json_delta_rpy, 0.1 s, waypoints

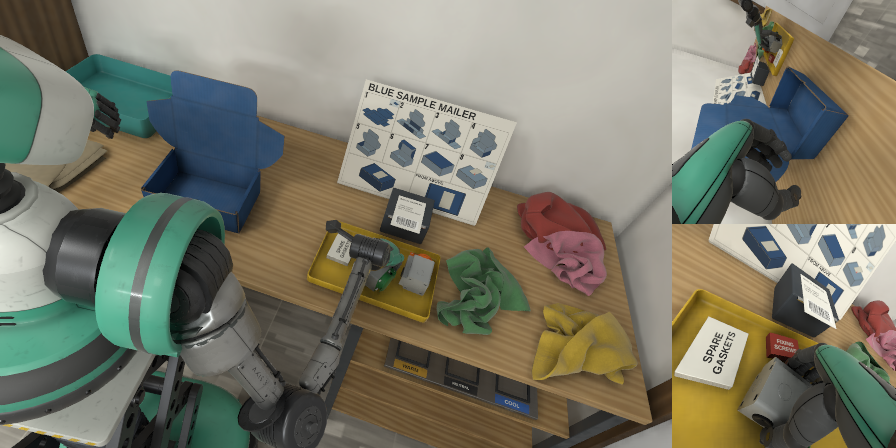R 388 -499 26, 0 0 -100, 89 -46 0, 65, tips 15 5 125, 21 86 126, 4 83 125, -12 83 121, -27 84 111. L 495 200 189, 47 -5 -88, 9 100 0, 31, tips 15 -24 124, 21 -70 125, 4 -70 125, -13 -70 122, -27 -72 109. Base. Camera -229 -397 854, 67 1 -75, 17 -98 14

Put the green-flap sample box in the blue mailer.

{"right": {"position": {"x": 0.0, "y": 0.0, "z": 15.0}, "thumb": {"thumb_x": 0.0, "thumb_y": -2.4, "thumb_z": 0.0}, "index": {"index_x": 0.0, "index_y": 1.0, "index_z": 0.0}, "middle": {"middle_x": 0.0, "middle_y": -5.0, "middle_z": 0.0}, "ring": {"ring_x": 0.0, "ring_y": -5.0, "ring_z": 0.0}, "little": {"little_x": -0.8, "little_y": 6.4, "little_z": -1.7}}, "left": {"position": {"x": -0.4, "y": 0.3, "z": 0.3}, "rotation": {"roll": 0.0, "pitch": 0.5, "yaw": 0.1}, "grip": 0.33, "thumb": {"thumb_x": 0.3, "thumb_y": 0.2, "thumb_z": -0.3}, "middle": {"middle_x": 0.0, "middle_y": -0.4, "middle_z": 0.2}, "ring": {"ring_x": 0.0, "ring_y": 0.6, "ring_z": 0.0}, "little": {"little_x": 0.1, "little_y": 0.4, "little_z": 0.0}}, "base": {"forward": 0.0, "left": -0.2, "turn_left": 0.0}}
